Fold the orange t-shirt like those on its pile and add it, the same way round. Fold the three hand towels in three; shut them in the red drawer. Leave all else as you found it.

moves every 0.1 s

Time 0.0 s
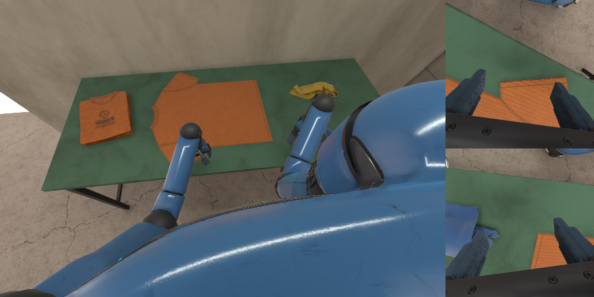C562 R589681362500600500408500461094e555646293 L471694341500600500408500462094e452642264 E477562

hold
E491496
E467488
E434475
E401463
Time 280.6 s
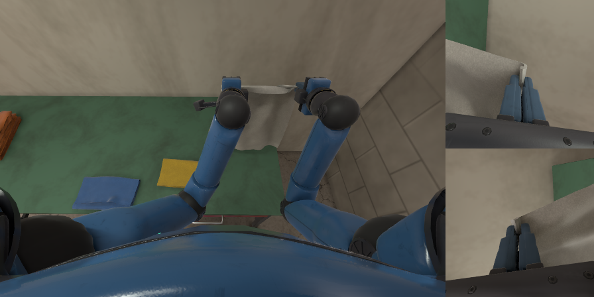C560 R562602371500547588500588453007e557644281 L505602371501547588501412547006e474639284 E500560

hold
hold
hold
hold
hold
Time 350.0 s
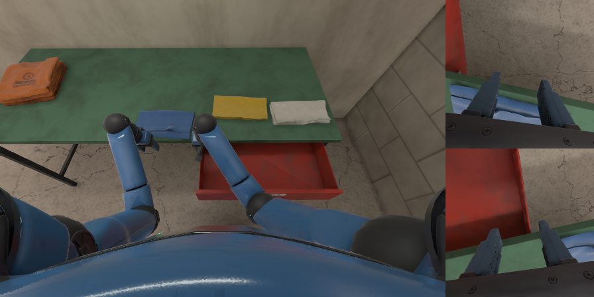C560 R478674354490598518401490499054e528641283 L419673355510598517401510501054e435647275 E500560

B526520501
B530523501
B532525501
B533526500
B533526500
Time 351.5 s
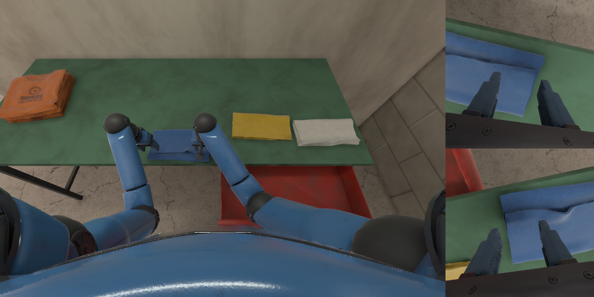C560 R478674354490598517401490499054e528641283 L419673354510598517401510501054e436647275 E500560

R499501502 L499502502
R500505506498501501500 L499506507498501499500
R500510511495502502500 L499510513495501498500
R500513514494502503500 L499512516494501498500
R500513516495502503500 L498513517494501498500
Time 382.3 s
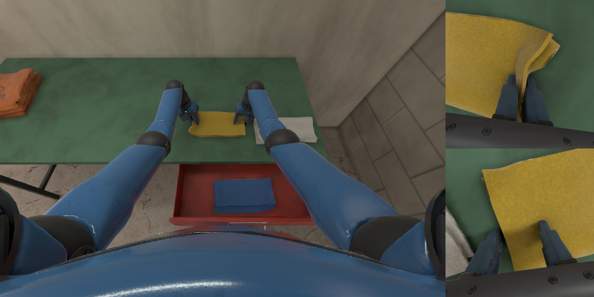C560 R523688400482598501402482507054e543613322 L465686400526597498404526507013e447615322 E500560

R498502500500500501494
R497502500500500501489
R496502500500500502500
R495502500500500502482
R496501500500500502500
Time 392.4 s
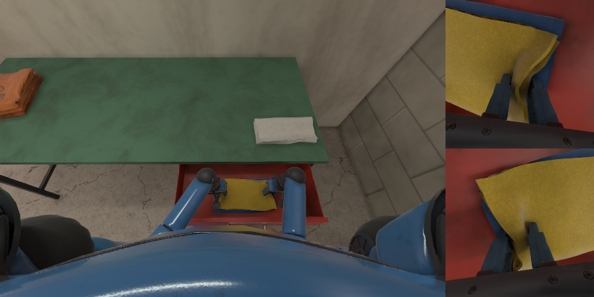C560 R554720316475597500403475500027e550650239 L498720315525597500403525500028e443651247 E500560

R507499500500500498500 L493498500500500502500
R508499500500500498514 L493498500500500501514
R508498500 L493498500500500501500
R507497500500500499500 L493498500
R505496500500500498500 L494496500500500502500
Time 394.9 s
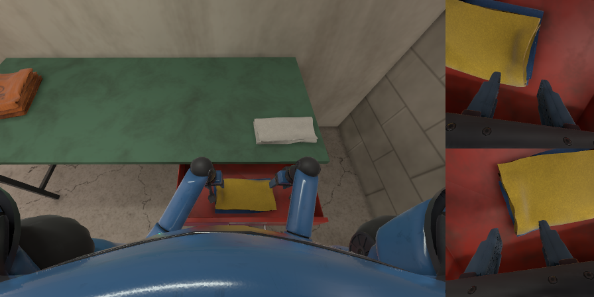C560 R561697318482598505402482499054e549650238 L491697318517598505401517501054e443651246 E500560

R500467506507501500500 L500467505507500500500
R500470509507500500500 L501470508507500500500
R499475512507500500500 L502475511507499500500
R499480514506501500500 L502479514506499500500
R500483519 L502482519
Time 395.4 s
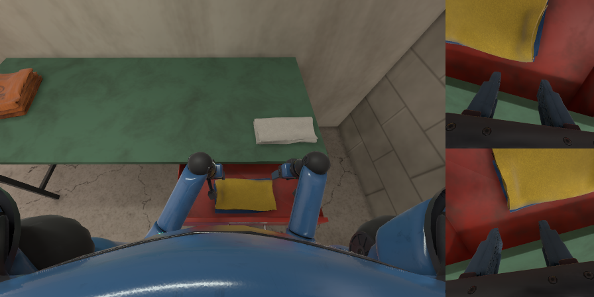C560 R560680323482597519402482498054e550650240 L492679323517597519402517502054e444651248 E500560

R501485525500500500500 L502485525
R500487532 L502488533499500500500
R500489538498500500500 L502489539498500500500
R500492541 L503492541
R500494541498499500500 L503494541499500501500
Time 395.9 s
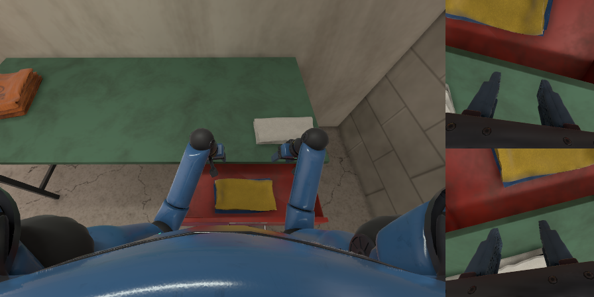C560 R560673341483597518402483499054e555650260 L494673341518597518402518501054e452649265 E500560

R500497539497499500500 L502497538497500501500
R501499537497499500500 L502499536496500500500
R501500536496499500500 L502500536496500499500
R500500536496500500500 L502500536496500500500
R500501537496500500500 L502501535496500500500
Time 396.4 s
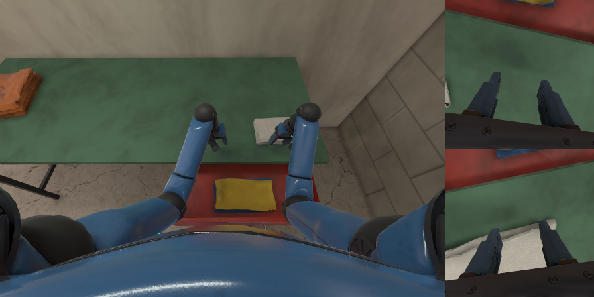C560 R561673360482598511402482498054e558644283 L495672360517598511402517500054e458642286 E500560

R501502536496499500500 L503502535496500500500
R501503536496499500500 L503503535496500500500
R501504537496499499500 L502504535496500500500
R501506537496499499500 L502506536496500500500
R501507534497499500500 L502507534497500500500
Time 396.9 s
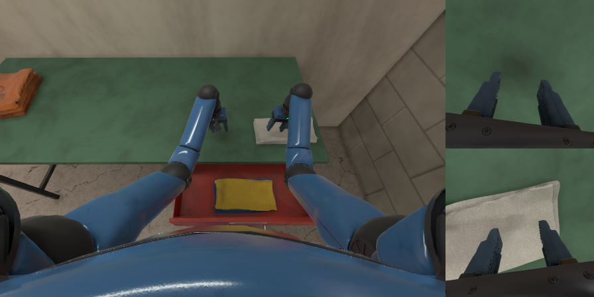C560 R561675381483598502402483498054e560632304 L496675380517599503401517499054e462629305 E500560

R501504521 L502504520498500500500
R500501507500500500500
R500499499 L500499499
hold
hold
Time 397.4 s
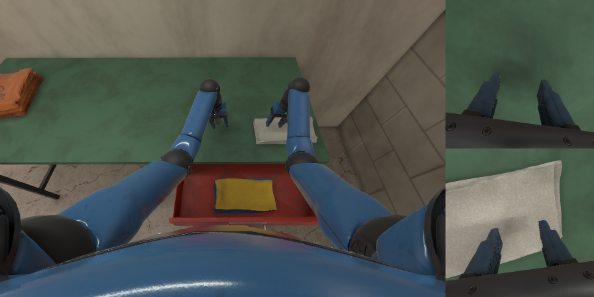C560 R562676388482598499402482498054e561627310 L497676387517599500401517499054e463624311 E500560

hold
B500497500
B500489500
B500477501
B500465501
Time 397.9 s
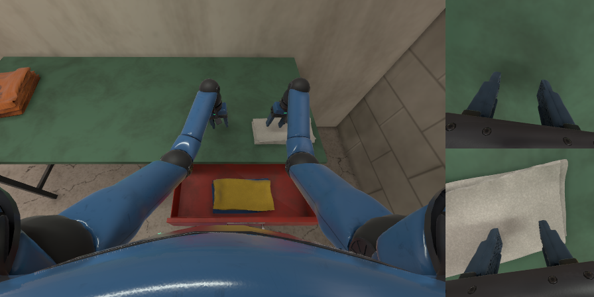C560 R563676388483599500401483498054e563627309 L498676387517598500402517499054e466624311 E500560

B499455501
B499449501
B499447502
B500447502
B499451502
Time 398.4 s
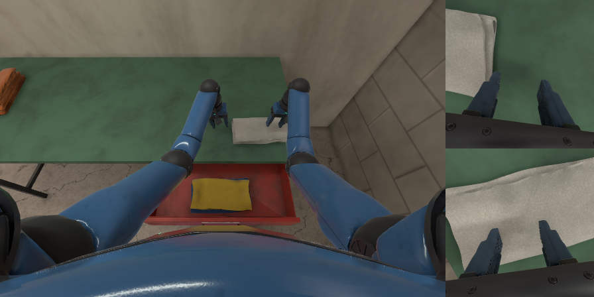C560 R561676388482598500402482498054e560627309 L497676387517599500401517499054e463624311 E500560

B499458501
B500466501
B500477501
B500489500
hold
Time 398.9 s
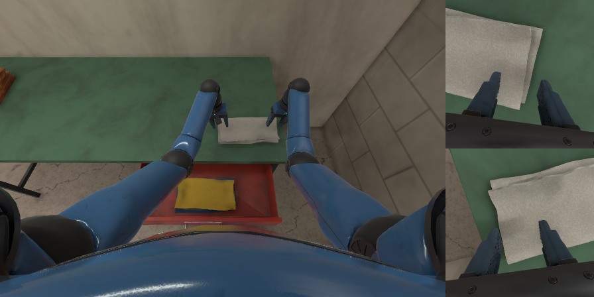C560 R561677388482598500402482498054e559627309 L496676387516599500401516499054e462624311 E500560

hold
hold
hold
hold
hold
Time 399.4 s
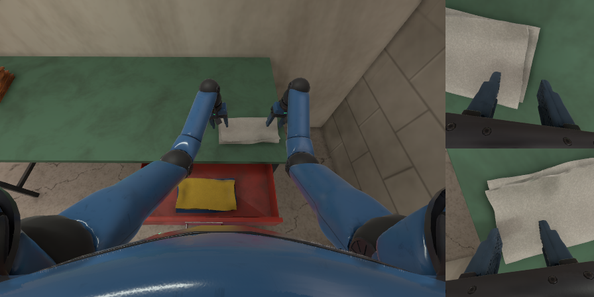C560 R562676388482598500402482498054e561627309 L497676387517599500401517499054e463624311 E500560

hold
hold
R500503500 L500504500
R501508501500501500500 L502508500
R503510501 L503509500
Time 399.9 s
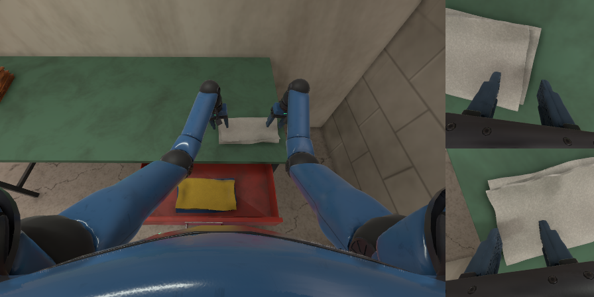C560 R562678388482598500402482499054e561627310 L498678387517599500401517499054e464624311 E500560

R503510501500501499504 L503510500
R502509501 L503510500500499499500
R501509501501501499500 L502509500
R501509501 L501509500
R502509500500501500500 L502509500
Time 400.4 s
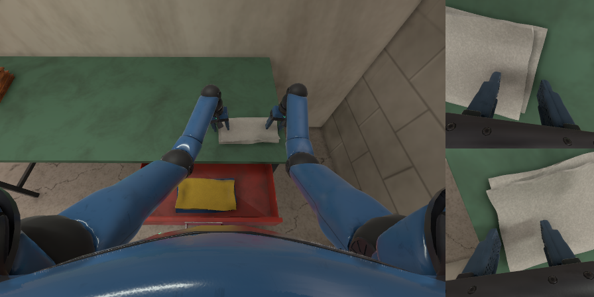C560 R563683389484599500401484500058e561627309 L499683387518598500402518498054e464624311 E500560

R502507501 L502507500
R501506500 L501506500
R500505500 L500505500
R499504500 L499505500
R499504500 L499505499
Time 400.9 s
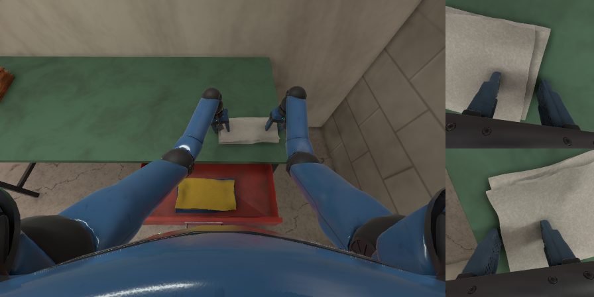C560 R563687389483599500401483501058e561627310 L499687387518598500402518498054e464623311 E500560

R500504500 L500505499
R500503500
hold
hold
R499501500500500500495 L501501500500500499494
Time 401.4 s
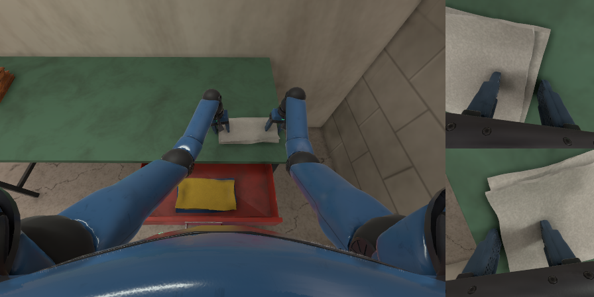C560 R563688389483599500401483501058e561627310 L499688387518598500402518498054e464624311 E500560

R497501500500500501488 L503501500500500498489
R495500500500500502500 L504501500
R495500500500500503490 L504501500500500498483
R497500500500500503490 L505501500
R497501500500500502490 L504500500500500498490
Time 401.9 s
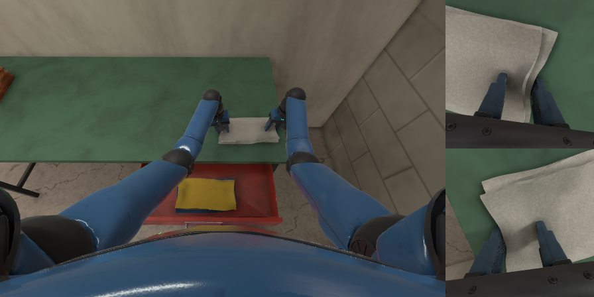C560 R561688389479598501402479501046e561627310 L501688387521598500402521497034e464624311 E500560

R496500500500500502490 L503500500500500498490
R495500500500500502500 L502500500500500498490
R496500500500500502490 L502500500500500498500
R496500500500500502490 L503501500500500498493
R496500500500500502490 L503501500500500498500
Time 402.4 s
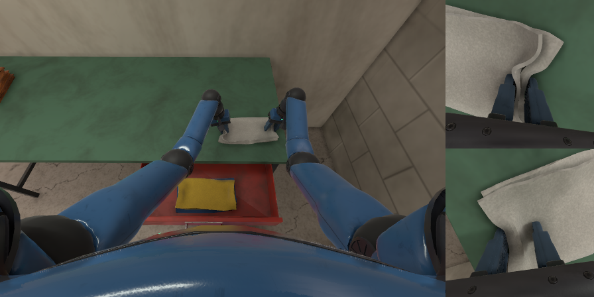C560 R559688389476597501403476501033e562627310 L503688387525597501403525498019e464624311 E500560

R497500500500500502490 L502501500
R498500500500500501490 L502501500
R499500500500500501490
R500500500500500500490
L500501500500500500491
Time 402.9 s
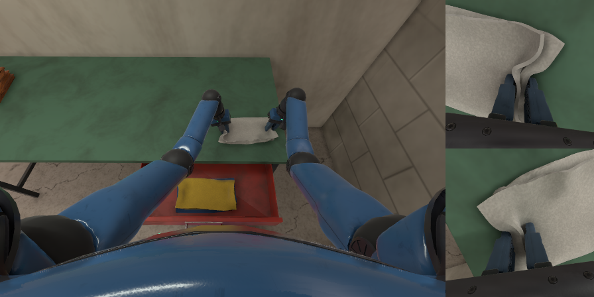C560 R558687389474597501403474501019e562627310 L503688387526597501403526498018e464624311 E500560

R500501500500500500490
hold
hold
hold
L500501500500500500500
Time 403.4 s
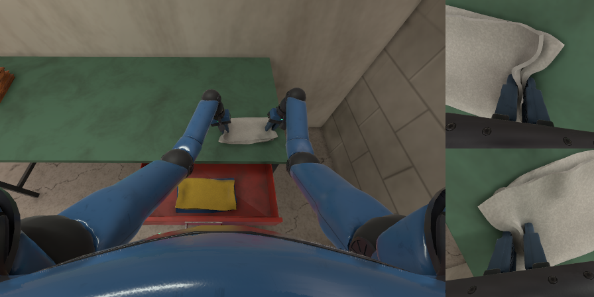C560 R558687389474597501403474501016e562627310 L503687387526597501403526498013e464624311 E500560

L499501500500500500493
L499502500500500500493
L499502500500500501495
L499502500500500501495
L499502500499500501495
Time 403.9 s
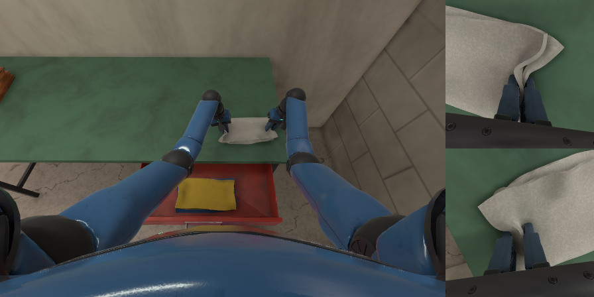C560 R558687389474597501403474501016e562627310 L503687387526596501404526498010e464624311 E500560

hold
hold
hold
R501492500500500501500 L499494500501500499500
R501484499501499502500 L498486499502499498500
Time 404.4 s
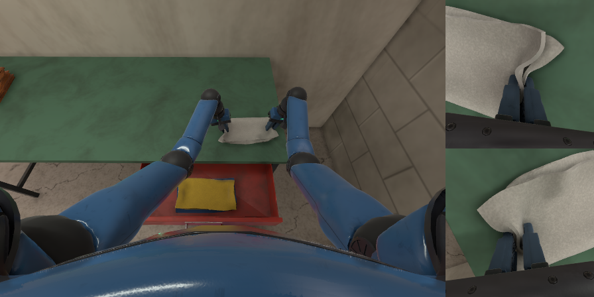C560 R558685389473596501404473500015e562627310 L503685387528596502404528498009e464624310 E500560

R500481499502499502493 L498482498502499499500
R500481498502499502493 L498482498502499499500
R500482496502499502493 L498482497503499498500
R500484496503499502500 L497484496502500498500
R500486496503499502500 L497486496502500498500
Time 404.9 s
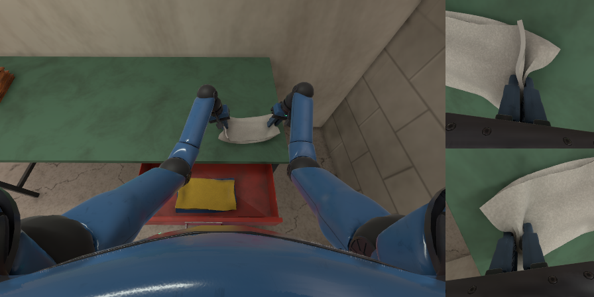C560 R558676387469595505405469497014e562629307 L503676386531595506405531498009e462629306 E500560

R499487495502499502500 L497487496502499498500
R497488492503500501500 L494489492503499498500
R494489489504501501500 L491489489504500499500
R489490483504502501500 L486490484505501500500
R485491479504502501500 L482491480504501500500
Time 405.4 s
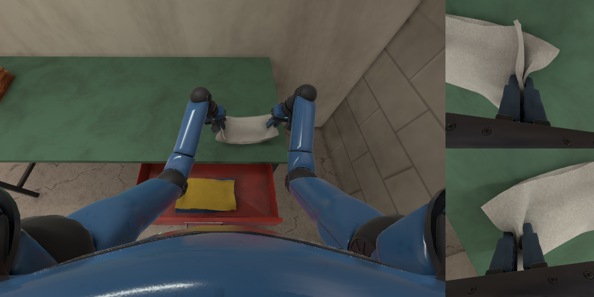C560 R554670381466593511406466496014e561635299 L498670379533593513406534501009e458635299 E500560

R481492475505502501500 L479493477504500499500
R481493475504502500500 L478494478504500500500
R488496484502501500500 L485497486
L494499495501500500500
hold
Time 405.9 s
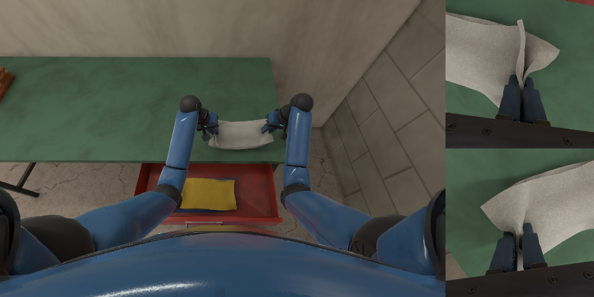C560 R547668373466592516406466496014e558641289 L492668372535592517406535502009e454641289 E500560

hold
hold
hold
hold
hold
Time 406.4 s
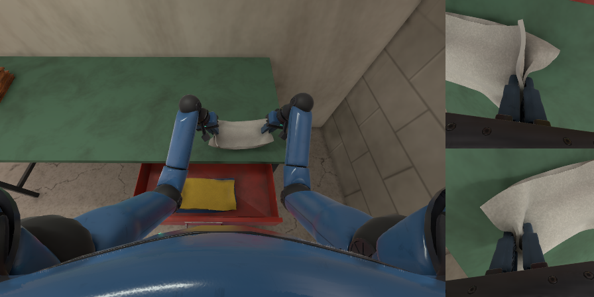C560 R547668373465592516406466496014e558641289 L492668372535592517406535502009e454641289 E500560

hold
R491500488502501499500 L488500489501500501500
R480500476503501499500 L478500477502500501500
R475499470503501500500 L474499471503500500500
R475498469503501500500 L474499470503500500500
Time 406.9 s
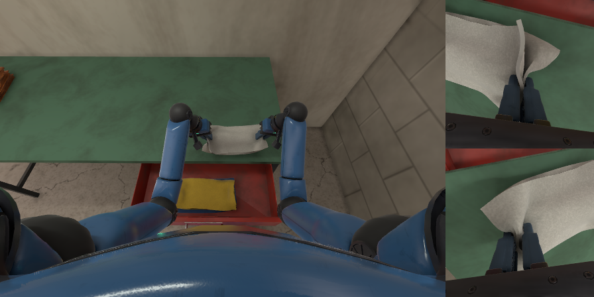C560 R540668365466592519406466496014e555645280 L484668364534592520406535503008e450645280 E500560

R476499470503501500500 L475500471503500500500
R477501471503501500500 L476501472502500501500
R478501471502501500500 L477501471502500501500
R478500470502501500500 L477501470503500501500
R477500468502501500500 L477501469
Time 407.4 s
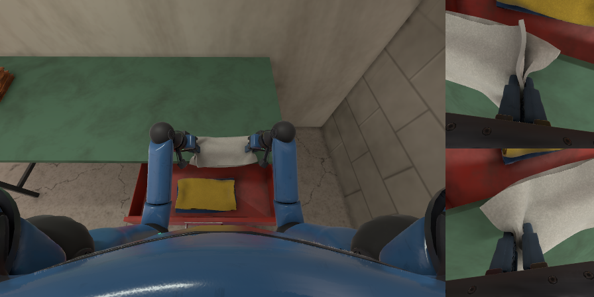C560 R525668347466591525406466495013e551650262 L470669347534591525406534505008e446650262 E500560

R476501465502501500500 L476501467501500500500
R476503464 L475503465501500500500
R476504463501501500500 L475504464
R478505465 L477505466501500501500
R480505467501500500500 L479506468
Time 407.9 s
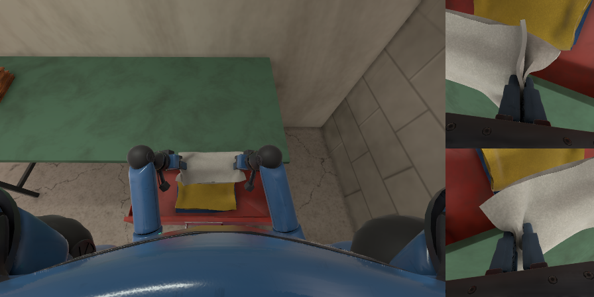C560 R513670328467590528406467496013e554650244 L458671328534590527406534505008e445650242 E500560

R483506472501500501500 L484506473501500500500
R487508478 L489507479
R490511484498500500500 L493511485498501501500
R492514488495500500500 L496515489495502501500
R494519490493499500500 L498519491493501500500
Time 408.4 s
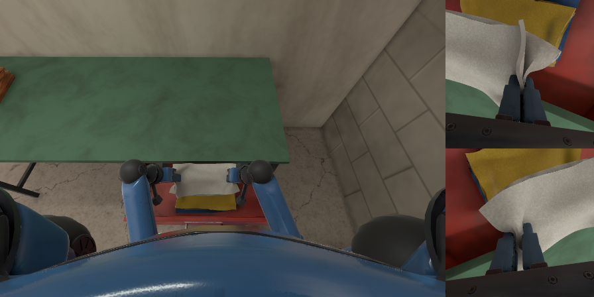C560 R506676318466591524406466497013e558650236 L453677319534591523406534505008e449649231 E500560

R495522492493498500500 L499522492493501500500
R496524494493499500500 L499524494493502500500
R496524496494499500500 L500524496493501500500
R497523498495499500500 L501523498494501500500
R497523499495499500500 L501523499495501500500
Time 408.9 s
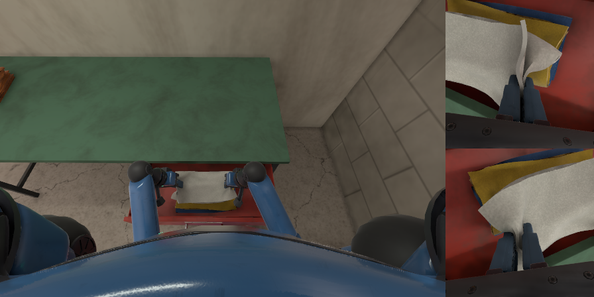C560 R504690316466593512406466499013e558650237 L453690316535593511406535503008e448649233 E500560

R497523500495499500500 L502523499496501500500
R498523500496499500500 L503523500496501500500
R499522499496499500500 L503522500496501501500
R499520499496500500500 L502520499496501501500
R500517500497500500500 L500517500497500500500
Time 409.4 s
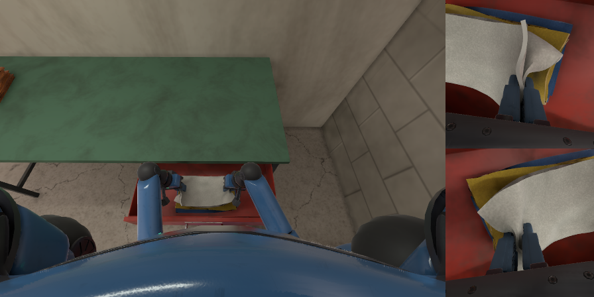C560 R503702315466594504406466501013e556650240 L454702316534594503406534502008e447649235 E500560

R501515500498500499500 L499514500498500500500
R501513500 L499513500
R502512500499499499500 L498512499499500501500
R503511500498499499500 L498511499498500501500
R503510500 L498510500
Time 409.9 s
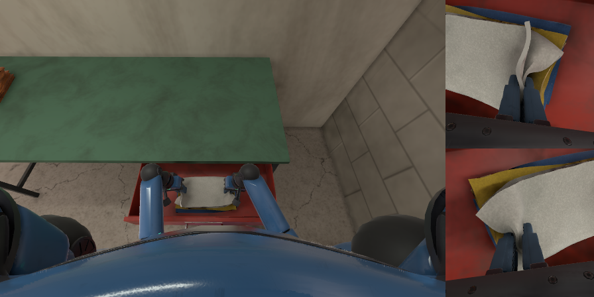C560 R504709316467594501406467501013e556650242 L453709316533594500406533501008e447650237 E500560

R502509500499500499500 L497509501499500501500
R502508499500500498500 L497508500500500502500
R502508499 L498507500500500502500
R502507500500500499500 L499507499
R502506500500500498500 L498507500500500501500
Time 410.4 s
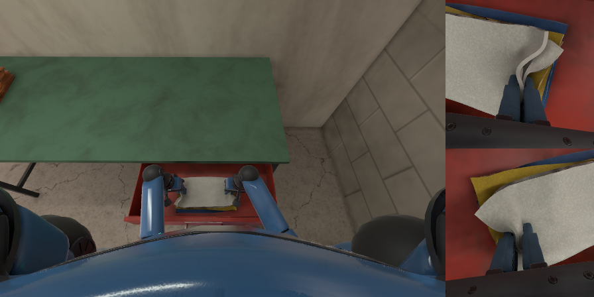C560 R505713316469595501405469501013e555650243 L452713316531595500405531501008e447650238 E500560

R502507500 L498507500500500502500
R501507500500500498500 L499507500500500503500
R501506500500500498500 L499506500
R502506500500500497500 L499506500500500502500
R502506500 L498506501500500503500
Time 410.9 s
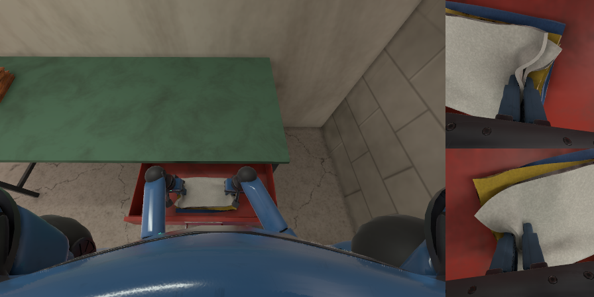C560 R506716316473596501404473501013e555650243 L451717316527596500404527501008e446650238 E500560

R501504500500500498500
hold
hold
hold
R501500500 L500499500
R501498500500500500510 L499497500500500501510
